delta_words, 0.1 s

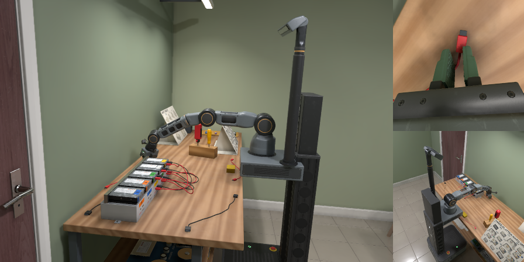R -289 574 1758, -29 94 19, 68 7 73, 16. Base. Camera 598, 1 20 98, 100 -3 0

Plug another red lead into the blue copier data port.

R up 23 near 2 tipaway 0 open 12 B500500500
